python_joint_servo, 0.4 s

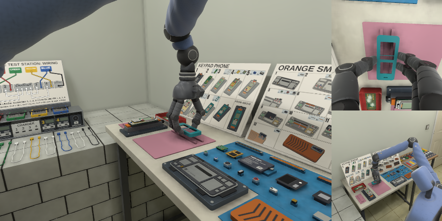R joints 124 29 -124 104 -67 26 -6, 757 -150 42, -3 1 -100, -98 21 3, 46, tips 0 -35 176, 15 34 178, -15 33 178. Torso joints 460. Base. Camera 209 -685 303, 62 74 -25, 76 -65 -3
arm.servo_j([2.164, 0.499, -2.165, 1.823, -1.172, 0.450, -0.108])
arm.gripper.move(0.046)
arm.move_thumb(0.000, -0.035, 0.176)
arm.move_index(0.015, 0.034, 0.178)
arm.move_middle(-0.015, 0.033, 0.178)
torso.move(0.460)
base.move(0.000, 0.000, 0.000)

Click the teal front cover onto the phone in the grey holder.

arm.servo_j([2.162, 0.472, -2.074, 1.842, -1.214, 0.465, 0.370])
arm.gripper.move(0.031)
arm.move_thumb(0.000, -0.006, 0.166)
arm.move_index(0.015, 0.011, 0.171)
arm.move_middle(-0.015, 0.009, 0.171)
torso.move(0.461)
